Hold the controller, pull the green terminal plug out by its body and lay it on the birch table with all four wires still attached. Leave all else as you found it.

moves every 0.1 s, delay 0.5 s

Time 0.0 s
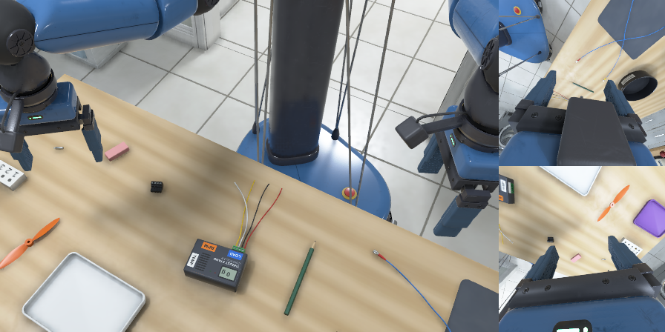C554 R426643357497600496401497483094e475608418 L561636332493600493495493400094e584601410

hold
R500503500 L500502500
R500509500e500509500 L500509500e500509500
R500516500e500518500 L500516500e500518500
R500517500e500520500 L500518500e500520500
R500512500e500514500 L500512499e500514500
L500505500
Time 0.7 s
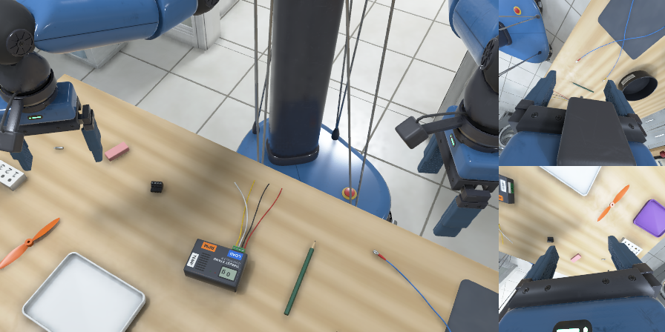C554 R426643356497600496401497483094e475608418 L561636332493600493495493400094e584601410

hold
hold
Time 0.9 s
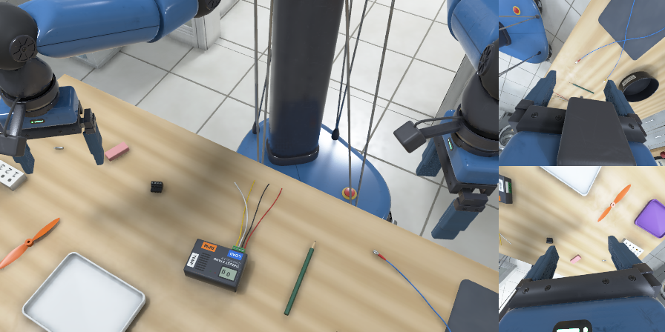C554 R426646357497600496401497483094e475609418 L561639332493600493495493400094e584602410

hold
R500501500
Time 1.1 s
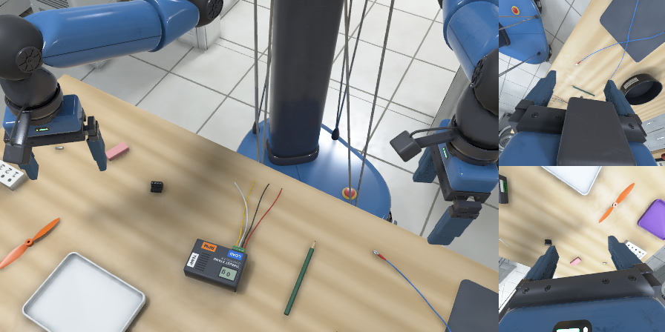C554 R426650356497600496401497483094e475615418 L561644332493600493495493400094e584608410

R502501499500499499486 L498501500499502500460
R509502495499495497500 L489502501497508500460
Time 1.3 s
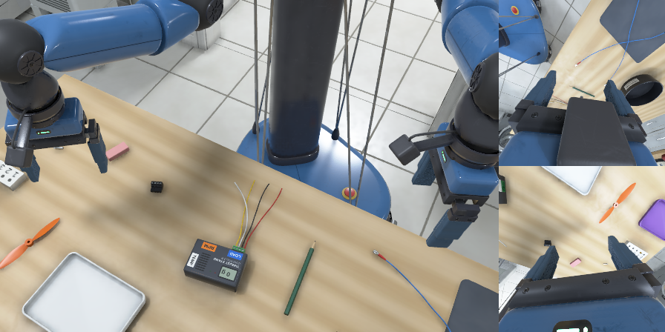C554 R426650356497600496401497483094e475615418 L561644332493600493495493400094e584608410

R517504491499490495500 L478504504495516499460
R525506487498485492500 L465508506492526498500
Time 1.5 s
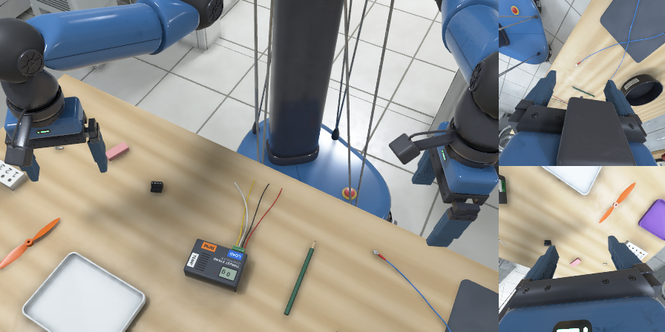C554 R426650357497600496401497483094e475615418 L561644332493600493495493400094e584608410

R531507484496481491500 L456510507490533497460
R533508482495480491500 L453511508489535495464
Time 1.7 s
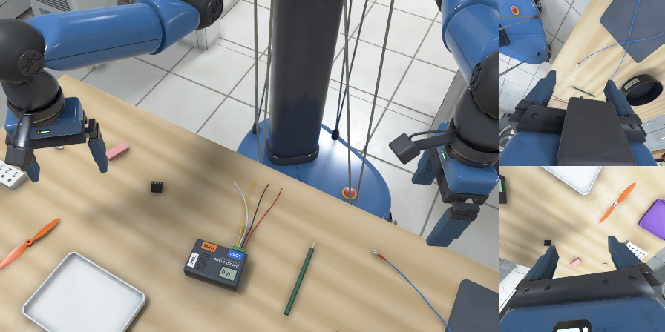C554 R426650357498600496401497483094e475615418 L561644332493599493495493400094e584608410

R533508482495480492500 L453511508490535494500
R533509483495479493500 L453512508491534494500
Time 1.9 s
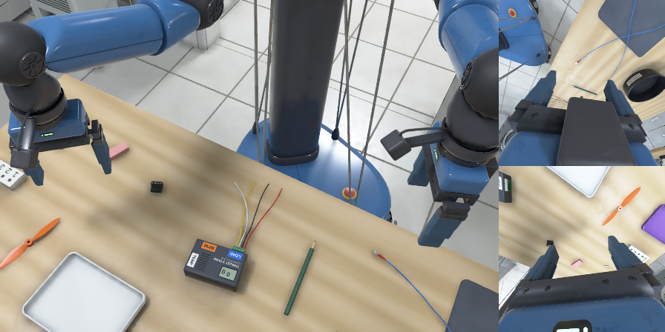C554 R429651355501600495402500478089e475615418 L557644332492599491486490401091e584608411

R534509483494479494500 L453513507491534493500
R533509482493480495500 L454514507492535492500
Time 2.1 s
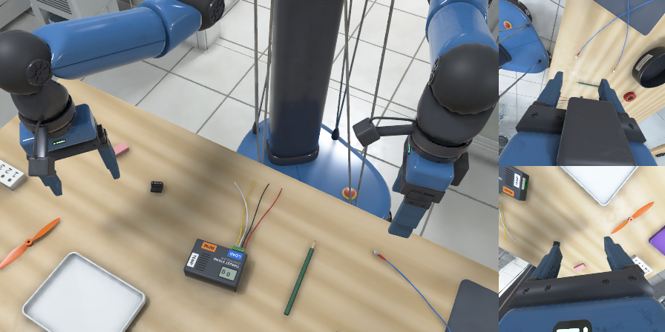C554 R435652352508600494406505466080e476615417 L549647334492599486465484408062e582609413

R532510483493481496500 L454514507493535492500
R531512483493481497500 L454515506493534491500
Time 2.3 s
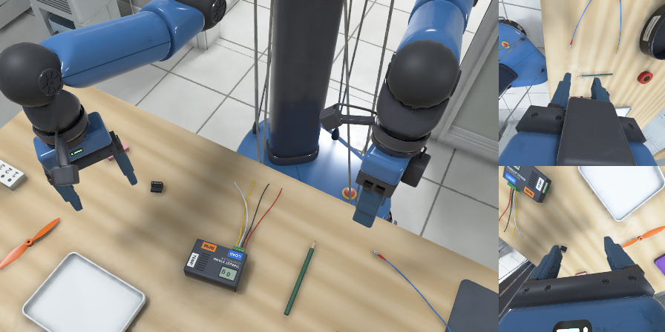C554 R442654348515599492413509451080e476615417 L538649335491598480441479422034e579610416

R529513484494481498500 L456518505494533491500
R526513486494482499500 L461520503495531492500
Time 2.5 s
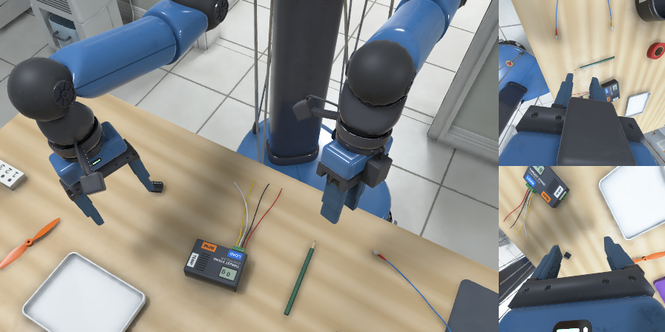C554 R450656344521597492423511437080e477615416 L528652337491597476422478442034e576610418

R522514489494485500500 L468520502496527492500
R515512493496489501500 L480517499497520494500
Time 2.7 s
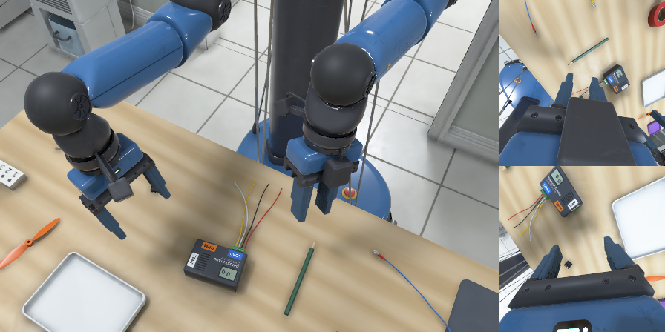C554 R457658340525596490434510426080e478615416 L518655339490596473408481467034e572609418

R509509496497493501500 L490513498498514496500
R504505498498496500500 L496508499499508498500
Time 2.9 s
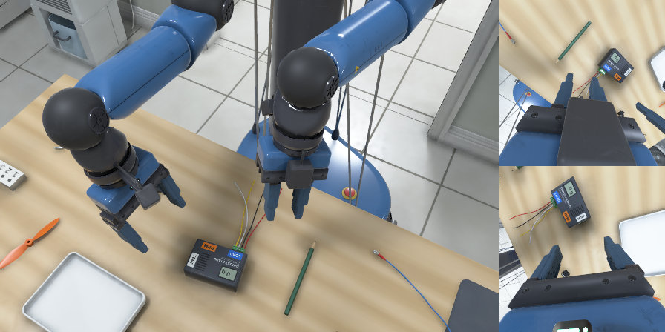C554 R464661336529595490446507416080e479615415 L507659340490595471401487492034e567607417

R502503500 L498503499
hold
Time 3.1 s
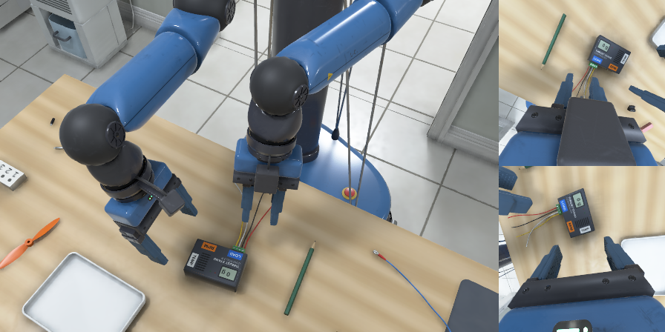C554 R469664333531595489457504410080e480615414 L499664341490595470401494516034e563605416

R500499500500500500500
R500499500
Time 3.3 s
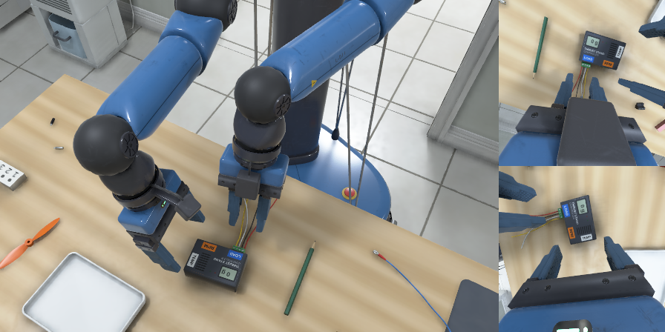C554 R472667332530595489464501407080e481615414 L496667340490595469404499529034e559602414

hold
R501502500 L500502500
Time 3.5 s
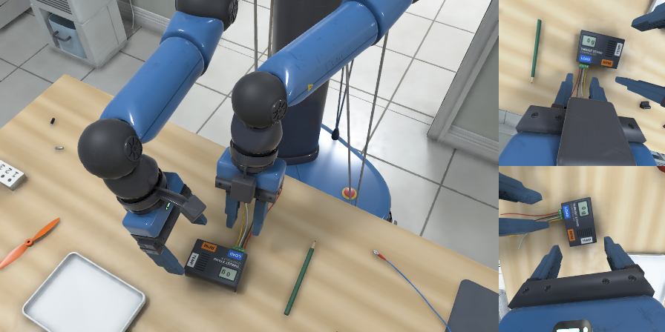C554 R473668332531594489466500406080e481615414 L495669340490595469406500534034e558601413

R502508499 L498509497
R504515498 L497514494
R505517497 L497516493
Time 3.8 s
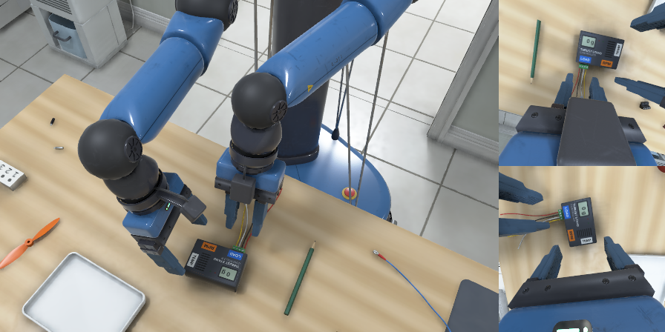C554 R473668331531594489466500406080e481615413 L495669340489595469406500533034e558601413

R505515497 L498516494
R504512499 L498513495
R503510500 L499510497500501501500
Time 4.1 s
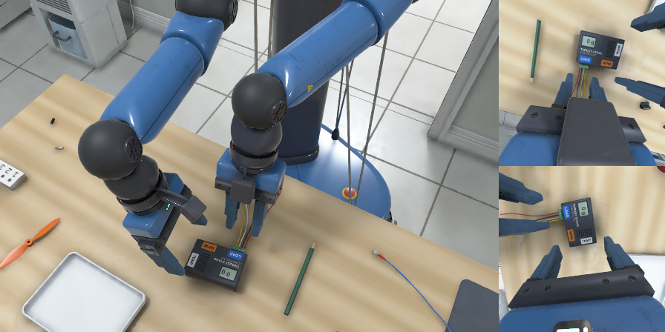C554 R473669331531594489466500406080e481615413 L495669340489595469406500533034e557601413

R503508500 L499507498
R502505500 L500505499500500500500
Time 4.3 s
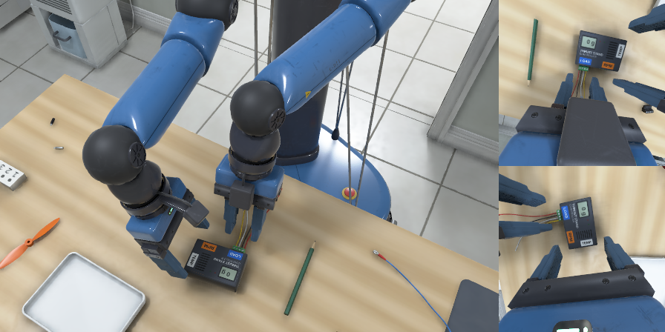C554 R474672331531594489466500406080e481615413 L494672339489595469406500533034e556599411

R501502500
hold
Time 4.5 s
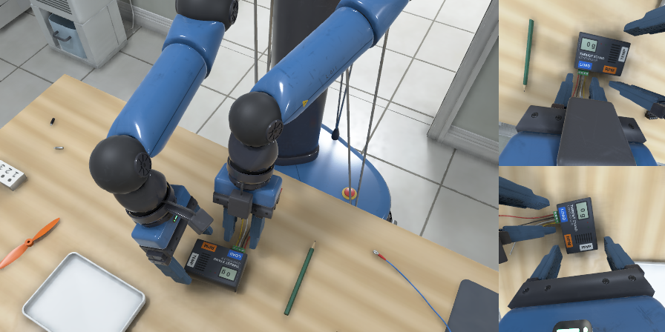C554 R475675330531594489466500406080e481615413 L493676337490595469406500533034e554597409

hold
R500499500500500500460 L500500500500500500476
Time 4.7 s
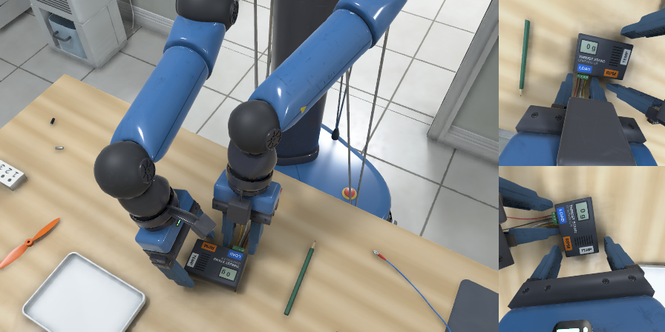C554 R475678330531594489466500406080e481615412 L493679336489595470406500534034e553595407

R500500500500500500460
R500500500500500500460
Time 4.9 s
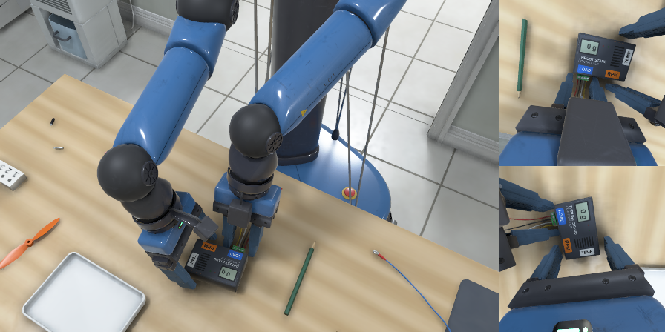C554 R476679330531594489466500406080e481615412 L493680336489595470406500534034e552594407

hold
R500499500500500500460
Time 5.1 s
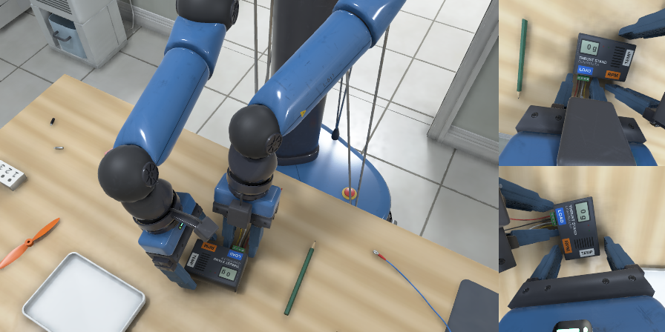C554 R476679330531594489466500406080e481615412 L493680336489595470406500534034e552594406

R500499500500500500490
R500499500500500500490 L500500501
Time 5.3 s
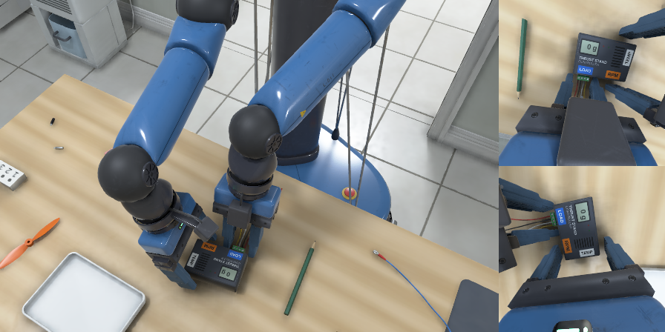C554 R476679330531594489466500406080e481615412 L493680336489595470406500534034e552594406

R500499500500500500490 L501500503501498500500
L501500506501495499500
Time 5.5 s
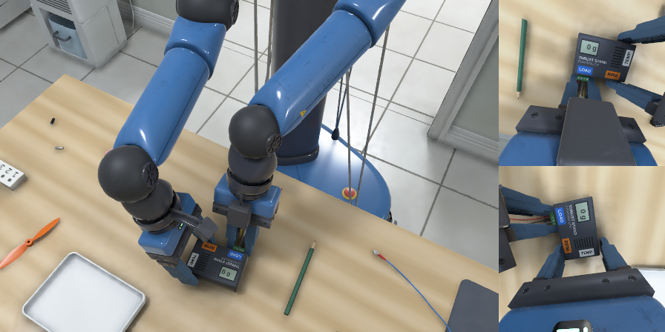C554 R476679330531594489466500406061e481615412 L493680336489595470406500534020e552594406

L502500508502494499500
L502500508503494499500
L502500507502499499500
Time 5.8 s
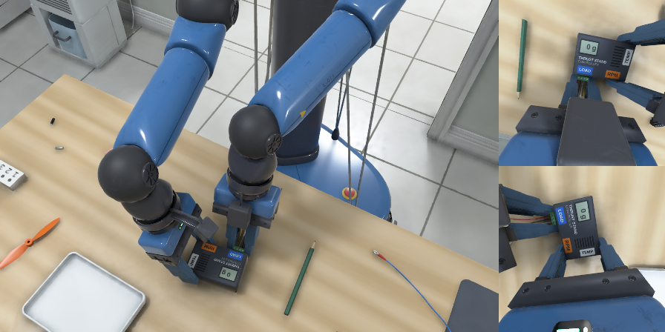C554 R476679330531595489467500406061e481615412 L493680336489595470406500534020e552594406

R498500496498503501500 L503501506502508500500
L504501505502510500500
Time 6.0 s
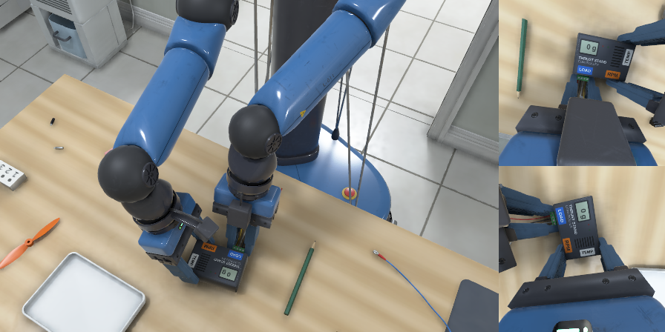C554 R476679330531595490467500406061e481615412 L493680336489595470406500533020e552594406

L503501505502506499500
L502501505501499499500
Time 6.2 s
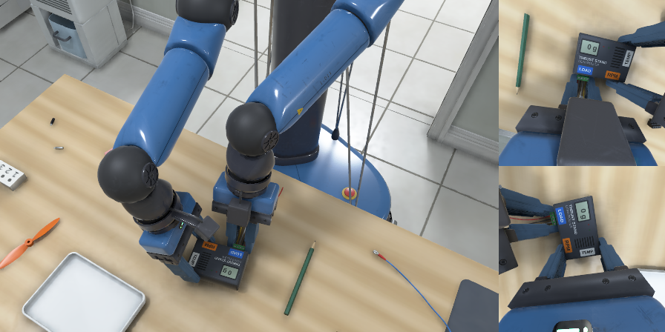C554 R476679331532594491468501405061e481615412 L493680337491595470404500528020e551594407

L500501506501491499500
L500501506502489499500
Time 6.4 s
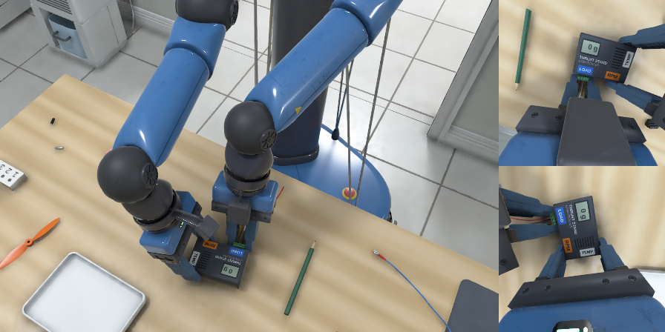C554 R476679331532594492469502405061e481614412 L493680338492595470404500527020e551594407

L501501505502493500500
L502501505502501500500
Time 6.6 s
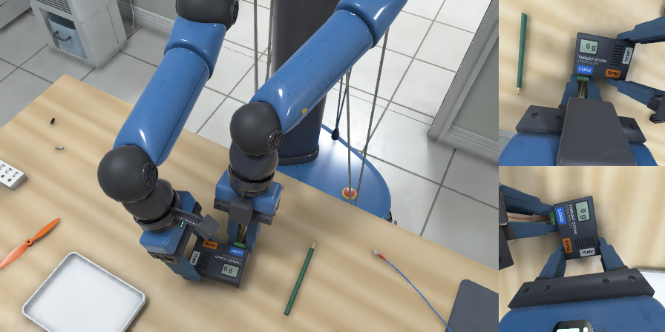C554 R476679331532594491469502405061e481615412 L494680338489595471406499535020e553596408

L504501505502509499500
L504501505501511499500
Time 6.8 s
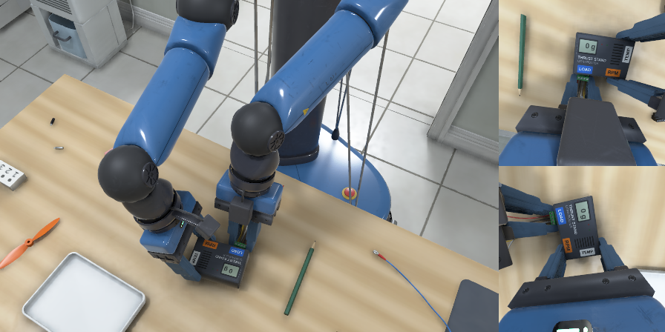C554 R477679331532594491469502405061e481615412 L494680338489595471406500535020e553596408

L503501505501507499500
L502501505502499499500
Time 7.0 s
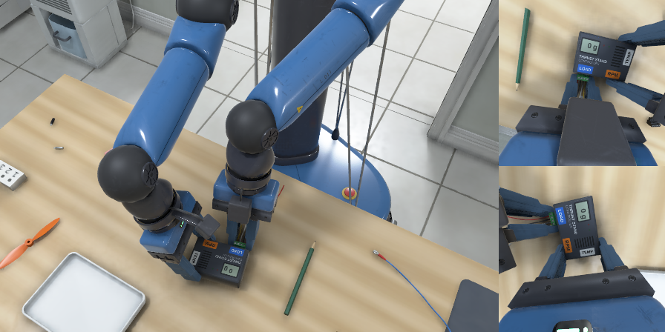C554 R477679331532594491470502405061e481615412 L493680338492595470404500527020e552595408

R498500496 L500500506502490500500
L499501506502489499500
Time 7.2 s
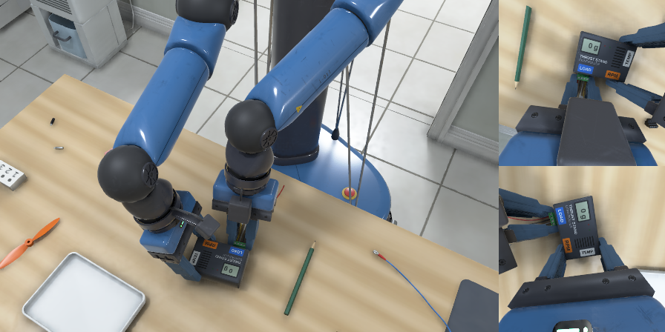C554 R477679331532594491469502405061e481615412 L493680338491595471404500529020e553596408

R497500495 L500501505501493499500
L501500503501501500500
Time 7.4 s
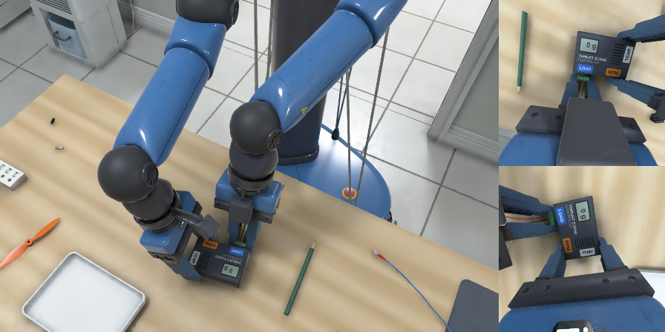C554 R477679331532594491469502405061e481615412 L494680338489595471406500535020e553596408

L502499500500510501500
L503499500500511500500
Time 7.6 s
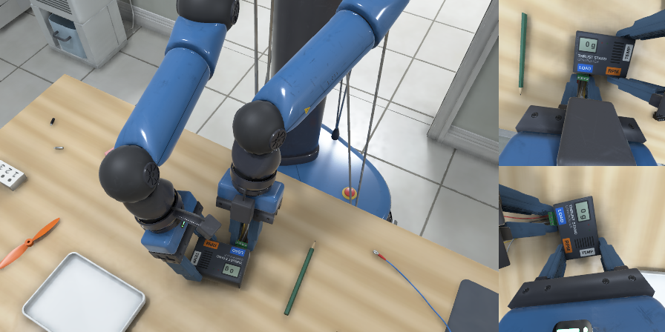C554 R477679331532594491469502405061e481615412 L494680338489595471406500535020e554596408

L502500501500507500500
hold
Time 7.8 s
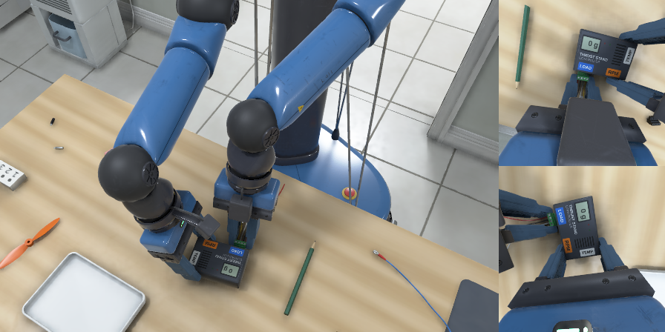C554 R476679331531595491468501405061e481615412 L494680339492595471404500526020e552595408

hold
L500500500
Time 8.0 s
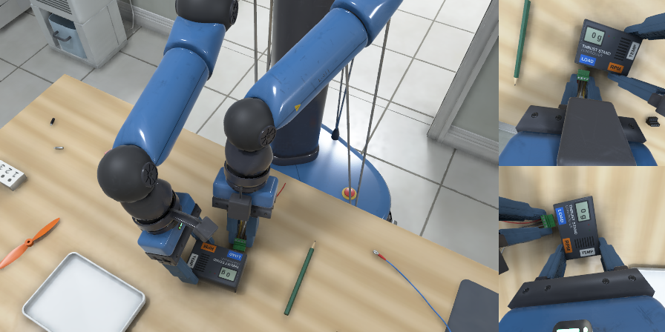C554 R476679330531594489466500406061e481615412 L494680340492596472404500526020e552596409

hold
L501500501501500500500
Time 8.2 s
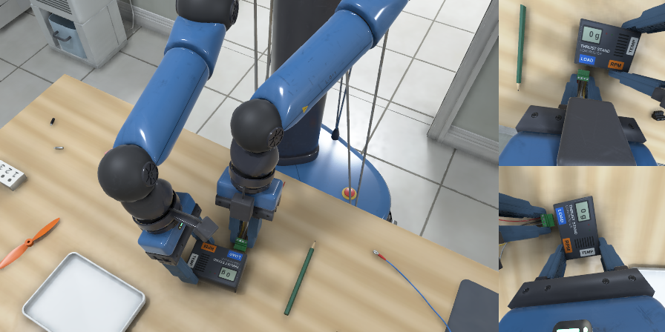C554 R476679330531595489466500406061e481615412 L494680340490596472406500535020e554597409

L502500505505499498500
L502500508508498497500
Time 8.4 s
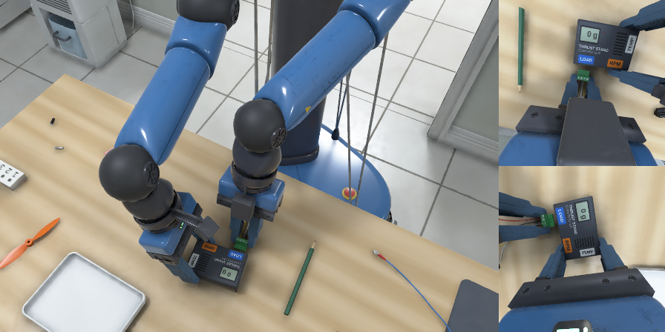C554 R476679330531595489466500406061e481615412 L495680340489595473407500537020e555598409

L501501507507498497500
L502502506506498498500
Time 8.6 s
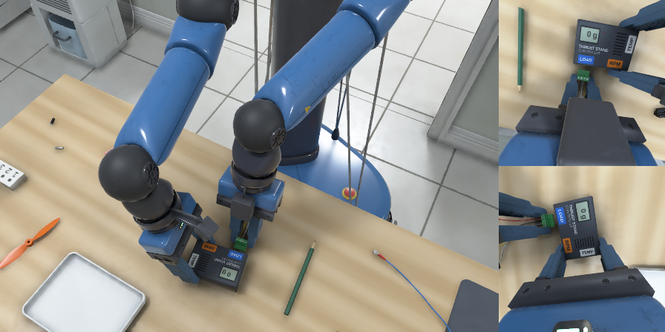C554 R476679330531594489466500406061e481615412 L494680340489596473407500537020e555598409

L501501504505499498500
L502501503504499498500
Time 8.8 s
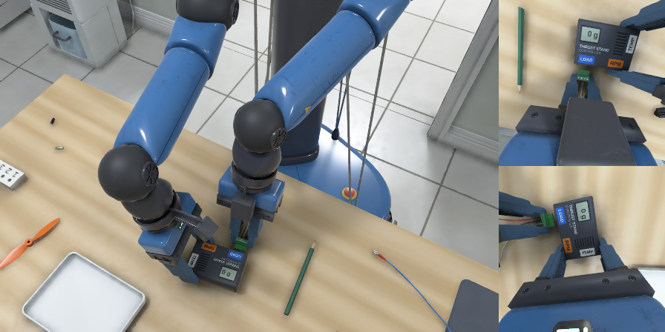C554 R476679330531594489466500406061e481615412 L495680340489596473407500537020e555598409

hold
hold
